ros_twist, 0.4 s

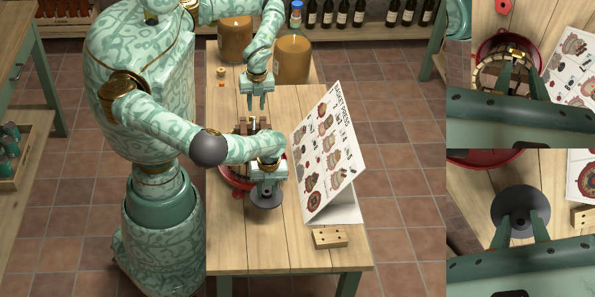R 450 -145 135, 0 0 -100, 94 34 1, 33. L 341 128 235, 1 0 -100, 92 39 1, 29. Base. Camera 650 -1197 1366, -22 68 -70, 96 29 -1

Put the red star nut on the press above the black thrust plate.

right_twist: {linear: {x: -0.066, y: 0.072, z: 0.206}, angular: {x: -0.02, y: 0.01, z: 0.03}}
right_gripper: {position: 0.023}
left_twist: {linear: {x: -0.108, y: 0.086, z: -0.198}, angular: {x: -0.01, y: 0.00, z: 0.19}}
left_gripper: {position: 0.048}
cmd_vel: {linear: {x: 0.000, y: 0.000}, angular: {z: 0.000}}
